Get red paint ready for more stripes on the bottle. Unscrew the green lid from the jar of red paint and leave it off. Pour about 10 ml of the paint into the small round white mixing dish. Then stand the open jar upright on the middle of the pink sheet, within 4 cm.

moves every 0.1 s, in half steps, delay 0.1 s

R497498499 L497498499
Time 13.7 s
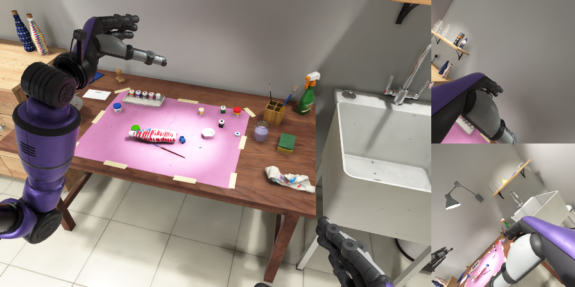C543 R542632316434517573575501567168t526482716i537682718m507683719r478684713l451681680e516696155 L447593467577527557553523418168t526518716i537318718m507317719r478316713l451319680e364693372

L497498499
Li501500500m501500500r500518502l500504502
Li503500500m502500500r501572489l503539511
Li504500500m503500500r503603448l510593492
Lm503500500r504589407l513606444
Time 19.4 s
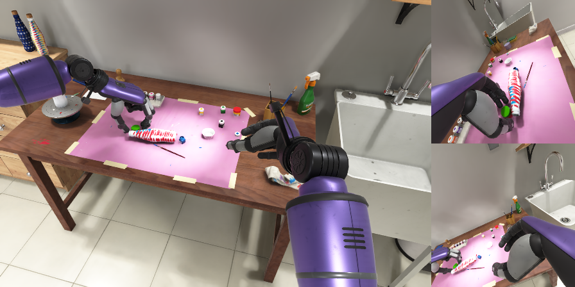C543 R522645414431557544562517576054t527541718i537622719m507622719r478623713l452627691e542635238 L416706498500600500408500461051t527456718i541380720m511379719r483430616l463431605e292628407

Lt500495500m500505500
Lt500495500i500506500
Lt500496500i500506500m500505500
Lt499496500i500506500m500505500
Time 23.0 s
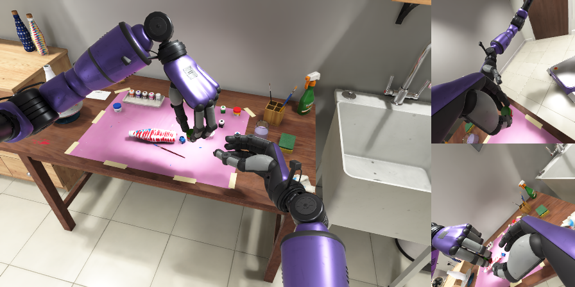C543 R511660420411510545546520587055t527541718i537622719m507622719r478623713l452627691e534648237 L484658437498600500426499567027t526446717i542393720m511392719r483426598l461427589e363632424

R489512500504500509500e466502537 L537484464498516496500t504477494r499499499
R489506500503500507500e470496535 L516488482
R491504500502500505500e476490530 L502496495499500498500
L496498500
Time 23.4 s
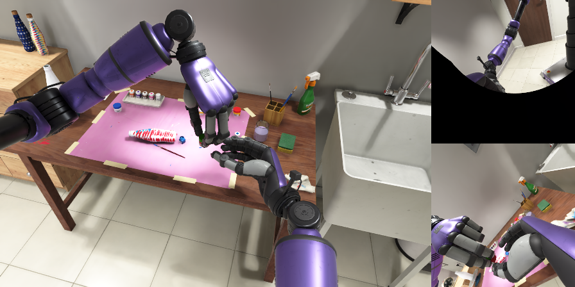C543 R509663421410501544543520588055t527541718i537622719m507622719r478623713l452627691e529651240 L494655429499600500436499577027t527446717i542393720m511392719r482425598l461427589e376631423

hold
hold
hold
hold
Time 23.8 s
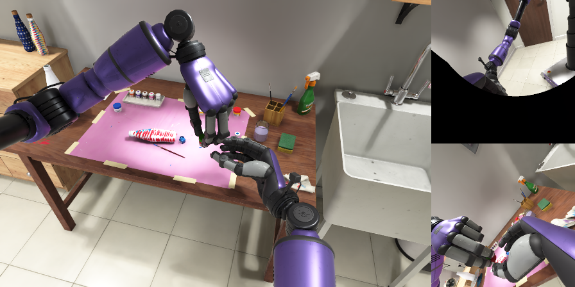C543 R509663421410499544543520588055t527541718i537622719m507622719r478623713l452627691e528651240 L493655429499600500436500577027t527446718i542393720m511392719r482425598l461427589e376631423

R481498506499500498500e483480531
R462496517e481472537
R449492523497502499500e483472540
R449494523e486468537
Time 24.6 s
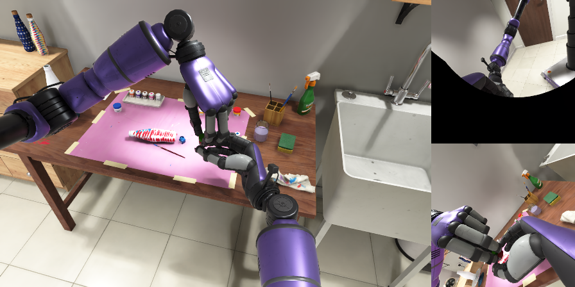C543 R496663428410500544543521588055t526540718i537622719m507622719r478623713l452627691e528645245 L493655429499600500436500577027t527446718i542394719m511392718r482425598l461427589e375631423

Rt500501500
R498496496499500498500
R499496498t500504500i500496500m500496500r500496500l500496500
Rt500505500i500495500m500495500r500495500l500495500
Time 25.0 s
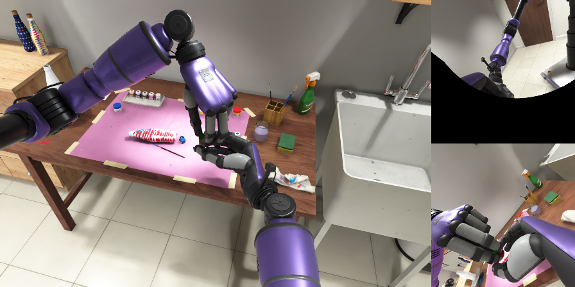C543 R495664428410500544543521588054t526541718i537622719m507622719r478623713l452627691e529645245 L493655429499600500436500577027t527446718i542394719m511392718r482425598l461427589e375631423

Rt500505500m500495500r500495500l500495500
Rt500505500i500495500m500495500r500495500l500495500
Rt500506500i500495500m500495500r500495500l500494500
Ri500495500m500495500r500495500l500494500 Lt502476493m500508497
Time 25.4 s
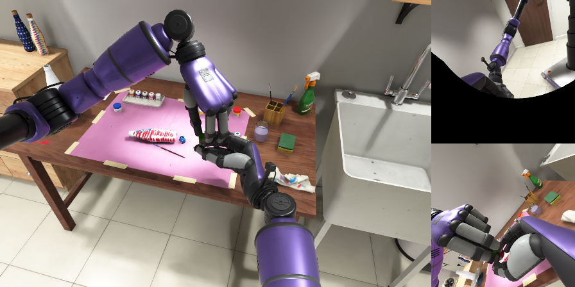C543 R496664428410501544543521588046t526544718i537617719m507616719r478618713l451621691e529645245 L493655429500600500436500577027t527446718i542394719m511392718r482425598l461427589e375631423

Rt500507499i500495500m500495500r500495500l501494500
Rt500508499i500495500m500495500r500495500l501494500
Ri501500500m500495500r500495500l500494500
Rt501508500i500501500m500495500r500495500l500494500
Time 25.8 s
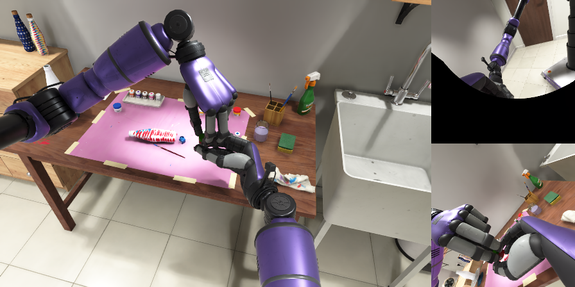C543 R495664428410501544543521588039t525546718i537611720m507610719r478611713l452613691e529645245 L493655429500600500436500577027t526446718i542394719m511392719r482425598l461427589e375631423

Rt501509499m500495500r500495500l500494500
Rt501510499m500495500r500495500l500494500
Rt501511499m500495500r500495500l500494500
Rm500495500r500495500l500494500
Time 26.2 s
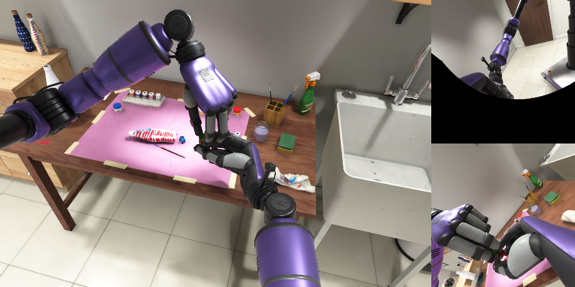C543 R495664428410501544543521588035t525548719i537613720m507604719r478605713l452605691e529645245 L493655430500600500436500576027t526446718i542394719m511392719r482425598l461427589e375631423

Rt501512499m500495500r500495500l500494500
Rt501513498m500494499r500495500l500494500
Rt501514498m500494499r500495500
Rt501514498m500495500r500495500
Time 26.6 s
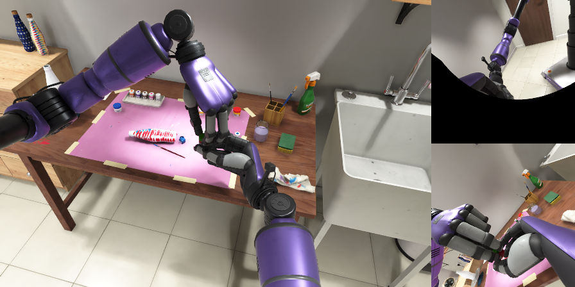C543 R495664428410501544543521588029t525550720i537614720m507597719r478599713l452598692e529645244 L493655430500600500435500576027t526446718i542394719m511392719r482425598l461427589e375631423

R502496499t502514498m500496500r500495500
Rt502515498
Rt502515498
Rt502516497
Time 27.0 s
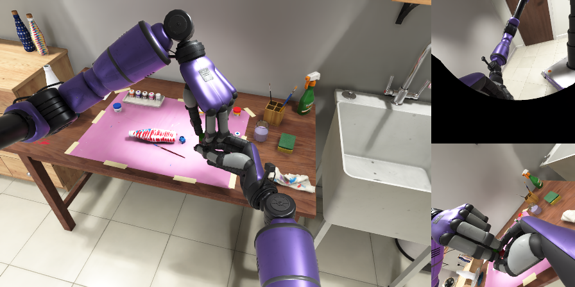C543 R495664427410501544543521588025t524552720i537615720m507591719r478593713l452596692e529645244 L493655430500600500435499576027t526447718i541394719m511392719r482425598l461427589e375631423

Rt502517497
Rt502517497
hold
Rt502517497i500497499
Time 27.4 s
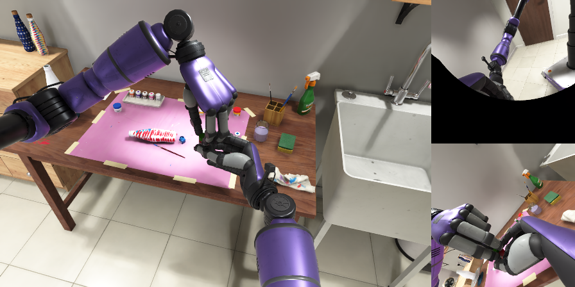C543 R495664427410501544543521588024t524553720i537615720m507591719r478592713l452596692e529645244 L494655430500600501435499576027t526447718i541395719m511392719r482425598l461427589e375631423

Rt502517497
Rt502518497
Li498510497
Rt503514497m500501500r500505500l500505500
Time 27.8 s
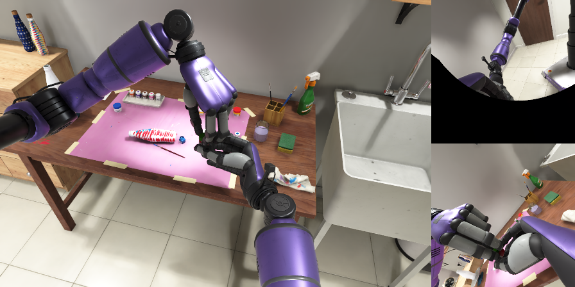C543 R495664427410501544543521588023t524554721i537616720m507591719r478592713l452596692e529645244 L494655430500600501435499576027t526447718i541395719m511393719r482425598l461427589e375631423

Rt504519495i500494499m500499500
Rt506526493i499490498m500497499
Rt506533489i499486496m500495497
Rt507532490i499485496
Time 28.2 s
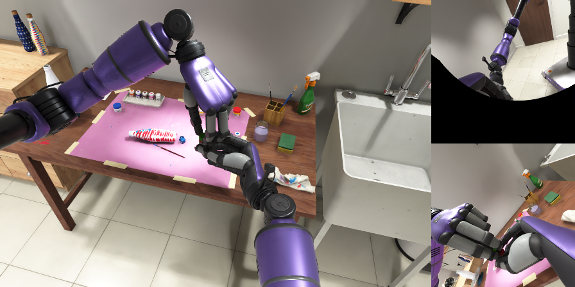C543 R495664427410501544543521588017t521560719i537615720m507590719r478597713l452600692e529645244 L494655430500600500435500576027t526447718i541395719m511393719r482425598l461427589e375631423

Rt509530491m500497499 L498500495500500500500
R502496499498504501500i499484496 L498500495500492500500
R499496498498508501500e498496505 L497498493500480500500
R499496498499512498500t511527492i498483495 L495498493500470500500
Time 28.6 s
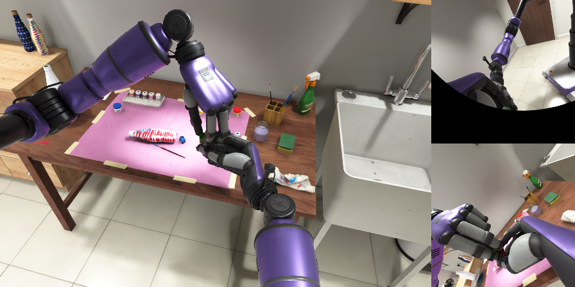C543 R495664427411500545544521587011t519564718i538615720m507586717r478597713l452600692e529645243 L494655430500600500433500574027t526447718i541394719m511393718r482425598l461427589e374631423

R499494498499514498500 L496498495499466498500
R497496497498516501500 L498498495499464498500t508475493i499509497m499510496
R497496497498516501500 L498498495499462498500
R498494496498514501500 L498498495499462498500
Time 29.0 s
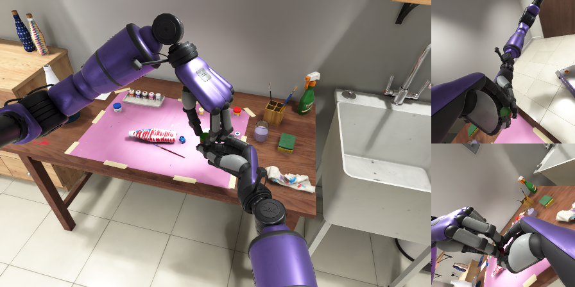C543 R495664427416501554553521582010t519565718i537617720m507586717r478597713l452600692e535646238 L494655430499600500417499555027t521446717i541395719m511390719r482425598l461427589e366634423

R497494497500514500500 L496496495499464498500
R497496499500512500500t512526492 L496498495499468498500
R499496498498510501500 L496498495499474498500
L497498497499486498500
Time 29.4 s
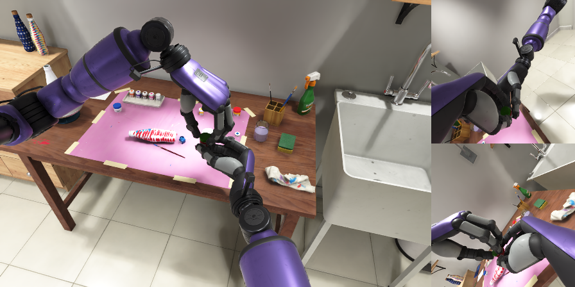C543 R495664427422500563562520576011t519564718i537616720m507586717r478597713l452600692e539644235 L494655429500600500405500530027t525445717i542394719m510391719r482425598l461427589e359635423

Lt507477493i498512496
hold
hold
Rt509520495i499486497 L496498495
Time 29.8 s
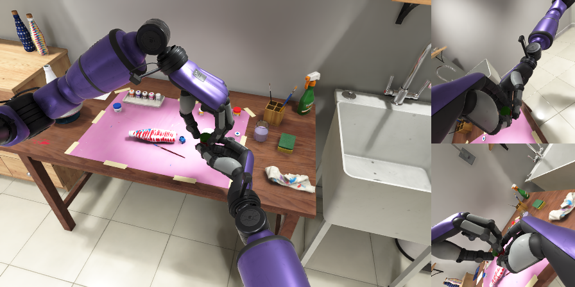C543 R495664427423501564563521575011t520564718i537616720m507586717r478597713l452600692e541641235 L494655430501600500403500525027t525445717i542394719m510390719r482425598l461427589e357636423

Rt503507499i500495499
Rt500499500i500501500m500501500r500501500l500501500
Rt500498500i500503500m500503500r500503500l500503500 L497498497
Rt501498499i500504500m500504500r500504500l500504500 Li497513496
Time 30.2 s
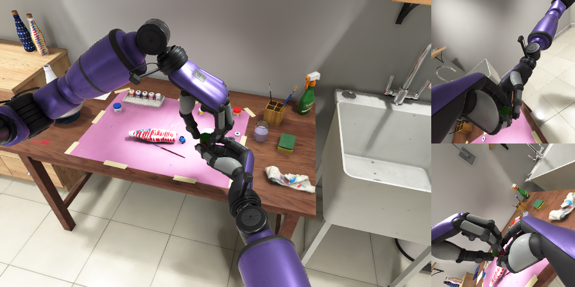C543 R495664427423501564563521575012t519562719i538616720m507586717r478597713l452601692e541641235 L494655429501600500403500525027t526445717i542393719m510391719r482425598l461427589e357636423

Rt501498499i500505500m500505500r500505500l500505500
Rt505487499i499510499m500519501r500512500l501511500
Rt508480499i499515499m500528502r500517500l501512500
Rt509480499i499510500r500518500l501513500
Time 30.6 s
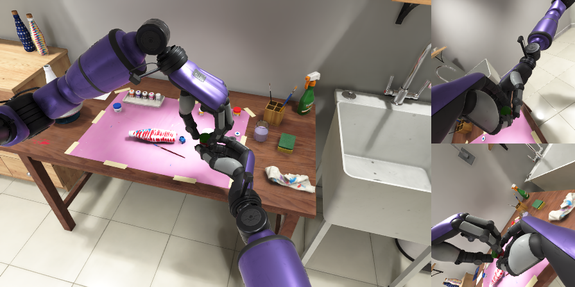C543 R495664427423501564563521575026t519556718i537623720m507594717r478604713l452607692e541641235 L494655429500600500403500525027t529445717i542392720m510392718r482425598l461427589e357636423

Rt504492500i500503500m500515502r500511500l500513499
R500494496499498498500t500501500i500496500m500506501 Lt501477493m500509497
R519492489497490493500i500493499l499505500
R545490483493482488500t499503500i500493500
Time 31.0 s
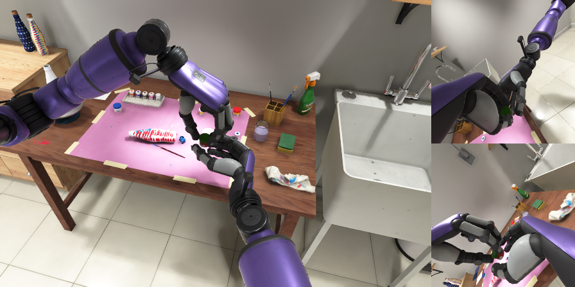C543 R495664427423501564563521575059t527540717i537631720m507620719r478621713l452624691e541641235 L493655429500600500403500525027t529445717i542392720m510392718r482425598l461427589e357636423

R568488470488480483500i500493500
R576486458486480478500i500494500 L498500501
R571482449485490476500 L499512512500506500500
R565480443483500477500 L497528523500512500500
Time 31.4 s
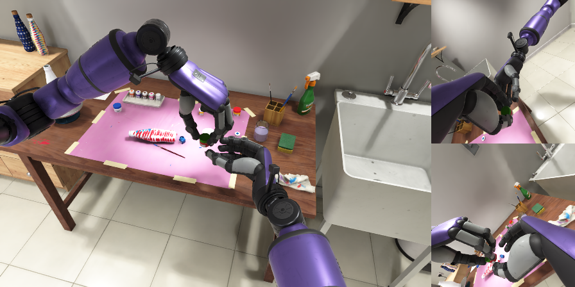C543 R508663421416514552554521581052t526543717i537623719m507621720r478621713l452625691e548632233 L494655429500600500403500525027t528445717i542393720m510392719r482425598l461427589e357636423

R547482449484506479500 L497536528500514500500
R532484460488508483500 L496536530500512500500t500477493
R519486468489506485500 L496534530500512500500
R516486471489506485500 L498536529502512499500
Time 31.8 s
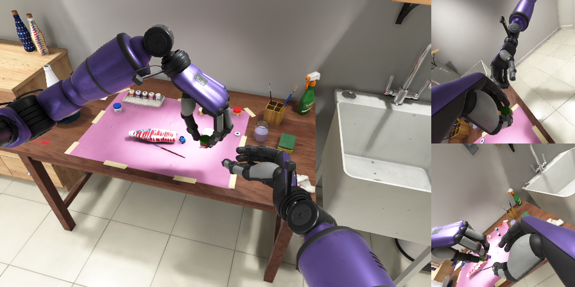C543 R520662410422530555562522576051t526543717i537621719m507621720r478621713l452625691e562604225 L494662435500600499406500534027t528445717i542393720m510392719r482425598l461427589e358637422

R514484472490506487500 L498536531503512501500
R509486472488504488500 L498534529503512501500
R509488472488506488500 L498534529502512499500
R508486473488506488500 L498536529502514499500
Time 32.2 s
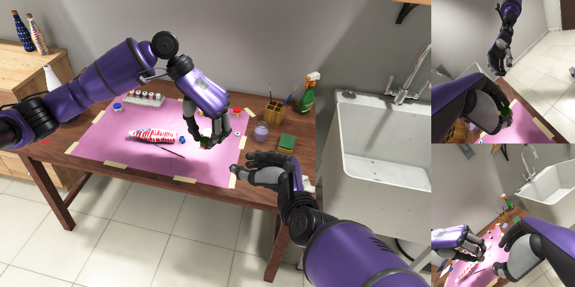C543 R526661403429538559569521569051t526543717i537621719m507621720r478621713l452625691e562574226 L494671442500600499410500544027t527445717i542393720m510391719r482425598l461427589e361638421

R507488471488506488500e469432520 L497538534502514499500
R512488467487508486500e465434520 L500546539504516498500
R518488461487510486500e459432520 L498554545504520500500
R516486462485510487500e453436523 L496562545503520501500
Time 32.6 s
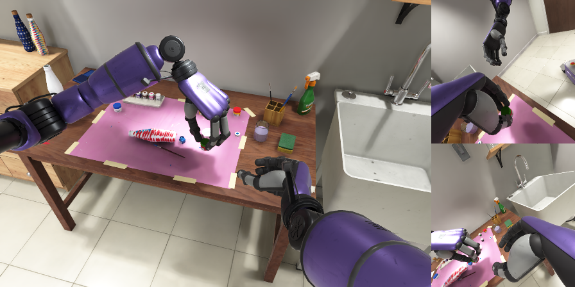C543 R532660396438548562577519561051t526543717i537621719m507621720r478621713l452625691e552547231 L494680450500600498417501555027t527445717i542393720m510391719r482425598l461427589e367639421

R514488468486510489500e459452520 L498574545504518500500
R510494478490506491500e474480516 L497576534504514500500
R500498491e500512509 L499564518504508500500
Re515530504 L500548504
